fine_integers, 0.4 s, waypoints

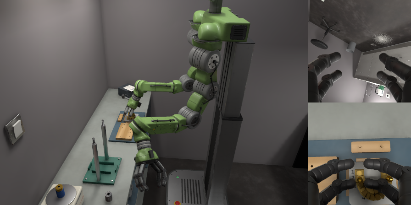R 531 -96 840, 44 0 -90, 0 -100 0, 13, tips 18 -15 131, 18 14 130, -18 15 131, -18 -15 131. L 285 611 956, -30 70 -65, -78 -57 -26, 66, tips 18 41 147, 18 -41 147, -18 -41 147, -18 41 147. Base. Camera 228 1288 1711, 7 -87 -48, -100 -9 1
53051,-9553,83985,-30600,47,-7104,1334,1842,-1532,13113,1842,1402,13021,-1842,1465,13053,-1842,-1459,13051,28480,61095,95622,-22166,9683,8135,6591,1843,4115,14704,1842,-4076,14683,-1842,-4077,14683,-1842,4076,14683,0,0,0

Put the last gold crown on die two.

53001,-9508,84224,-30599,48,-7103,1839,1842,-1710,13087,1842,1734,13052,-1842,1743,13044,-1842,-1765,13042,28465,61095,95627,-22163,9676,8128,6617,1843,4132,14704,1842,-4059,14686,-1842,-4059,14686,-1842,4061,14685,14,14,2
